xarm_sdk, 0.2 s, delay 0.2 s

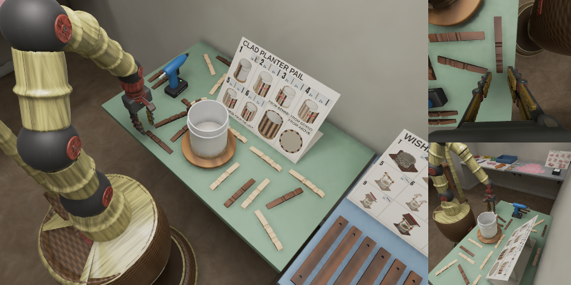R 352 209 58, 0 0 -100, -100 -3 0, 40. Base. Camera 23 -472 1001, 40 38 -83, 69 -72 0
arm.set_servo_cartesian([352.3, 208.9, 57.6, 179.9, -0.2, -88.4])
arm.set_gripper_position(257)
base.move(0.0, 0.0, 0.0)

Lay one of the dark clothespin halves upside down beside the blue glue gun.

arm.set_servo_cartesian([354.1, 209.2, 57.1, 179.9, -0.2, -88.5])
